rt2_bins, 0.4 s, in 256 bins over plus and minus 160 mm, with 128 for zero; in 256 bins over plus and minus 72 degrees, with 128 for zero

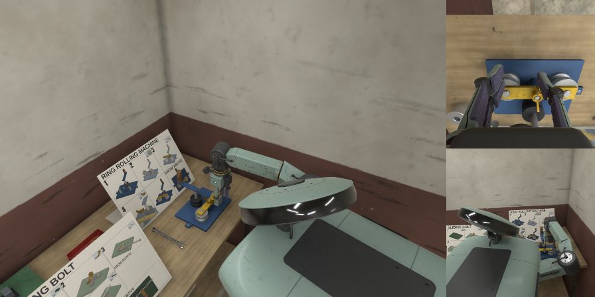R 590 -239 932, 0 0 -100, -19 98 0, 56. Base. Camera -46 448 1843, 55 -61 -57, -74 -67 0

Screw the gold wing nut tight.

0 154 152 125 128 128 128 137 128 128 128
